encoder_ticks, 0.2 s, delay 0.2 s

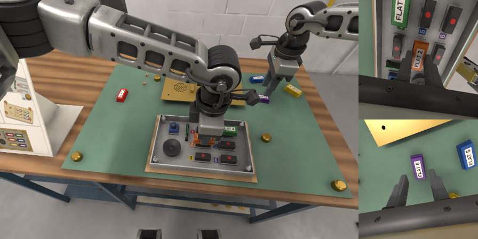R joints 98 43 -114 77 -79 73 131, 526 -286 71, 0 0 -100, 98 -18 0, 37. L joints 95 1 -107 97 -87 73 -1, 344 -67 67, 0 0 -100, -99 10 0, 21. Torso joints 424. Base. Head 0 53. Camera 114 0 449, 60 0 -80, 0 -100 0
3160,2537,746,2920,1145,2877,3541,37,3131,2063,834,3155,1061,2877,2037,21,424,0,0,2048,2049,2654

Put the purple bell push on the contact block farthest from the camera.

3153,2532,742,2914,1139,2870,3558,37,3131,2063,834,3155,1061,2877,2037,0,424,0,0,2048,2049,2654
